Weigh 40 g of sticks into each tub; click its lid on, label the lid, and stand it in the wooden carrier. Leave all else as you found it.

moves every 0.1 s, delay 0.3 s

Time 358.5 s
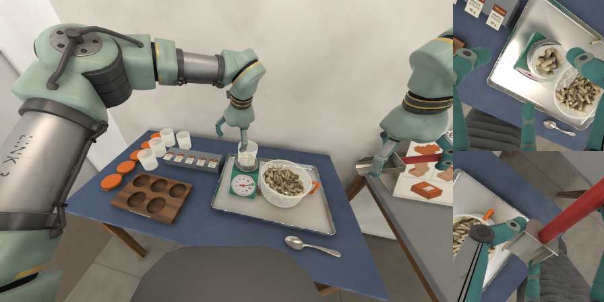C540 R606570322532595506491510401088t500489647i567541645m446542645e630522264 L510584364496595531570481569096t500556647i548472647m451472647e447519315 E500540

hold
hold
hold
L498512499
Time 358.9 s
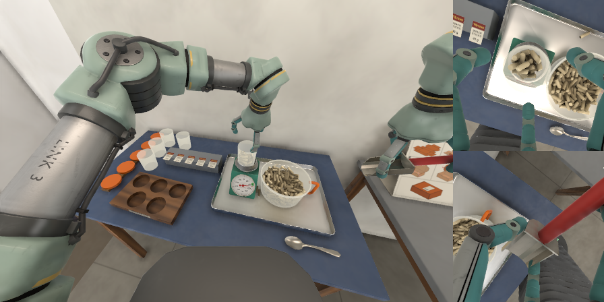C540 R607569320532595505488510401088t500489647i567541645m446542645e631523262 L521586367495593536581482556096t500556647i548472647m451472647e460521314 E500540

L496525499501499499500
L495536499
L495535498
L497533498
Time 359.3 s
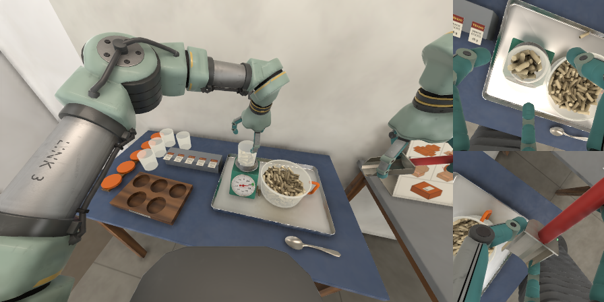C540 R607569320532595505488510401088t500489647i567541645m446542645e632523263 L521588367496593537581482556096t500556647i548472647m451472647e460521315 E500540

L498529498
L499519499
hold
L499501499
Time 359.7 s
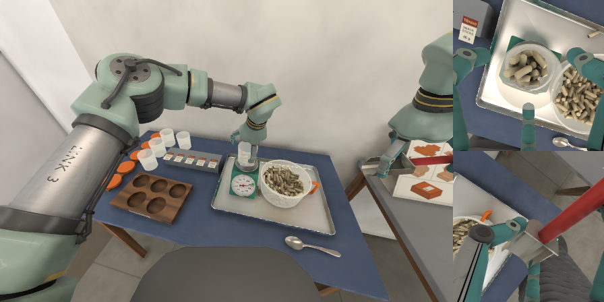C540 R607569320532595505488510401088t500489647i567541645m446542645e632523262 L520600367496593537580481556096t500556647i548472647m451472647e458528317 E500540

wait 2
Lt500492500i493504500m507504500
Lt500488500i490506500m510506500
Li490506500m510506500
Lt500489500i490506500m510506500
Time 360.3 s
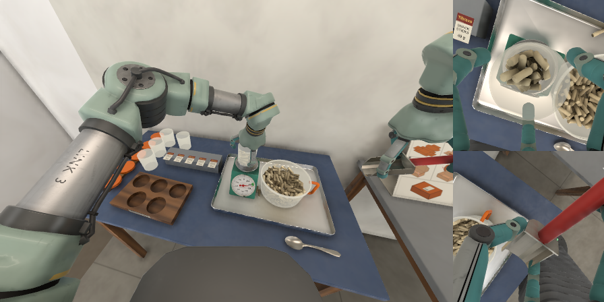C540 R607569320532595505488510401088t500489647i567541645m446542645e632523262 L520604367496593537580481556096t500556647i548472647m451472647e459531319 E500540

hold
Lt500497499i496502499m505503499
Lt500494499i491505498m510506498
Lt500491498i488507497m513508497
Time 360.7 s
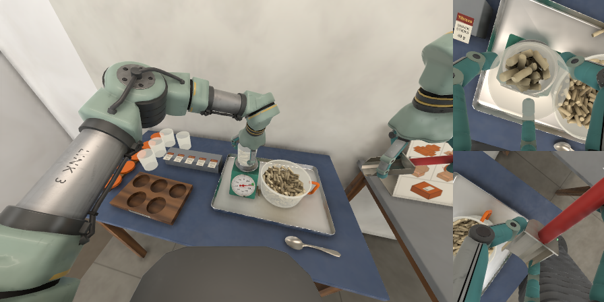C540 R607569320532595505488510401088t500489647i567541645m446542645e632523262 L520604367496593537580481556075t500545647i539478647m460477647e458531319 E500540

L499490499
L500475499
L501465499499495499500
L503468499498487496500
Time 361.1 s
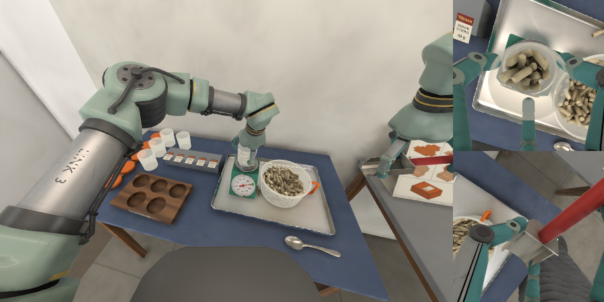C540 R607569320532595505488510401088t500489647i567541645m446542645e632523262 L520604367496593537580481556073t500544647i538478646m461478647e459531319 E500540

L504478498496478493500
L504487499495472490500
L503492500494469489500
L502495500494468489500
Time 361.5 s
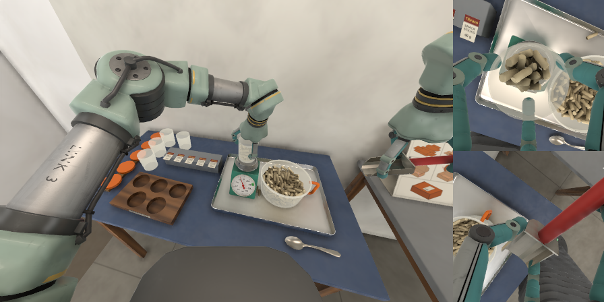C540 R607569320532595505488510401088t500489647i567541645m446542645e632523262 L520595367495593536577480561072t500544646i537478646m461478646e460526317 E500540

L502496500494467489500
L502495499494467489500
L503495499494468489500
L503496499494468489500
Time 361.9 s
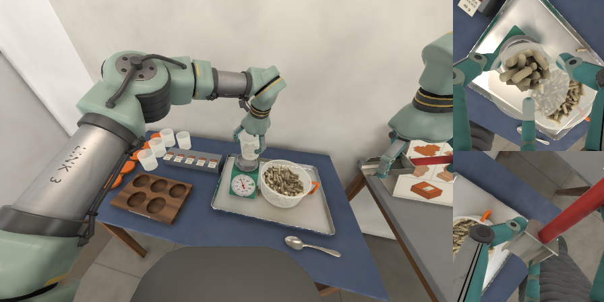C540 R607569320532595505488510401088t500489647i567541645m446542645e632523262 L522592367495595530553477581072t500544646i537478646m461478646e462527317 E500540

L503497499494468489500
L503497500494468489500
L503497500494468489500
L503496499494468488500
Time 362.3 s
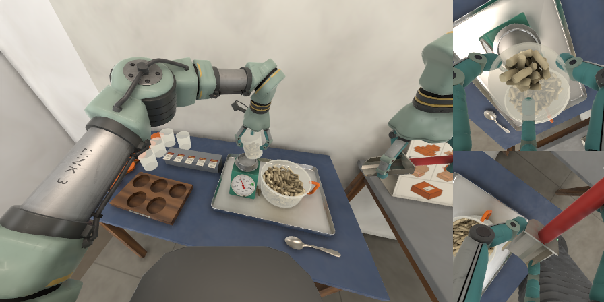C540 R607569320532595505488510401088t500489647i567541645m446542645e632523262 L523591367499598520511480597072t500544646i537478646m461478646e464529317 E500540

L502497499494467489500
L502497499494467489500i490508498
L503497499494468489500
L503497499494468488500
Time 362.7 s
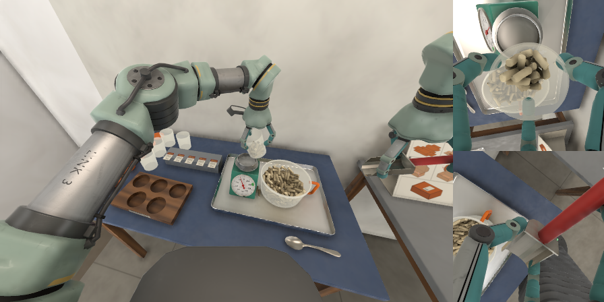C540 R607569320532595505488510401088t500489647i567541645m446542645e632523262 L525591367505599514471488595072t500544646i537478646m461478646e464532318 E500540

L503497499494470489500
L502497499495473491500
L501497498496480493500
hold
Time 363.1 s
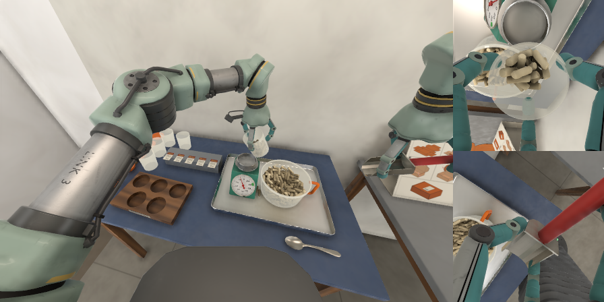C540 R607569320532595505488510401088t500489647i567541645m446542645e632523262 L527590367514599510437501578072t500544646i538479646m462478646e461534319 E500540

hold
hold
hold
hold
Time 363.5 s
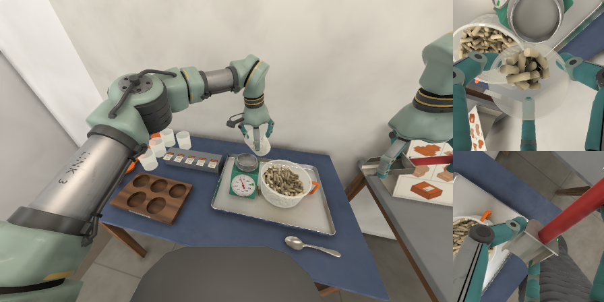C540 R607569320532595505488510401088t500489647i567541645m446542645e632523262 L528590367520598510419511558072t500544646i538479646m462478646e458535320 E500540

B500498492
Li489506498m511506498 B500493476
B499487457
B499482444
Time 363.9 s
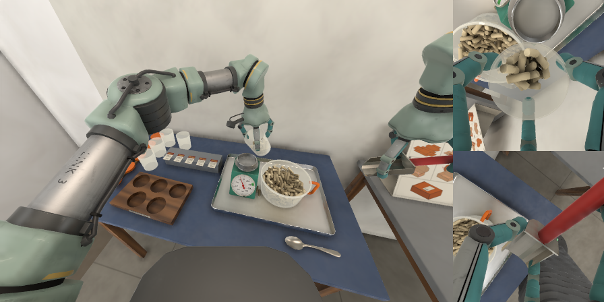C540 R607569320532595505488510401088t500489647i567541645m446542645e632523262 L528590367520597509419511558072t500544646i538479646m462478646e458535320 E500540

B499481438
B499482442
R498498499 B499486455
B500492475
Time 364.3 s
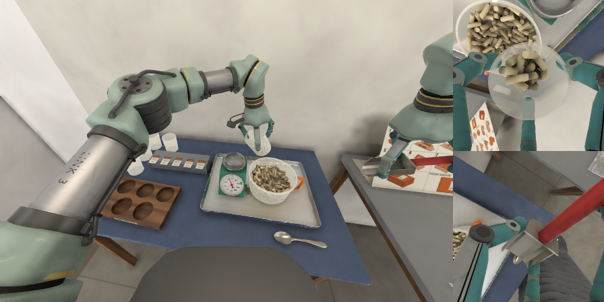C540 R607569320532595505488510401088t500489647i567541645m446542645e633523262 L529590367521597509419512558072t500544646i538479646m462478646e460535320 E500540

hold
hold
hold
hold
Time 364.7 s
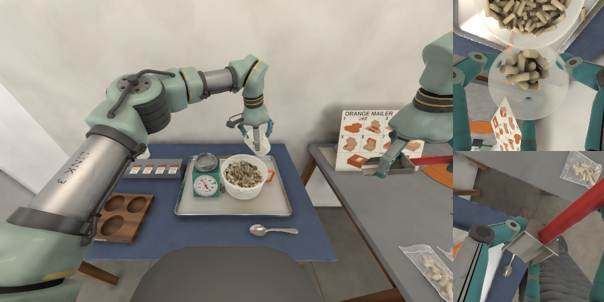C540 R606570320531595506488510401088t500489647i567541645m446542645e629523263 L527590367520598510419511558072t500544646i538479646m462478646e456535320 E500540

hold
hold
hold
hold
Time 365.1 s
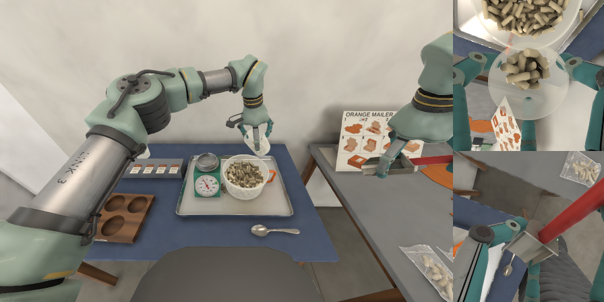C540 R607569320532595505488510401088t500489647i567541645m446542645e633523262 L528590367521597509419512558072t500544646i538479646m462478646e459535320 E500540

hold
hold
hold
hold
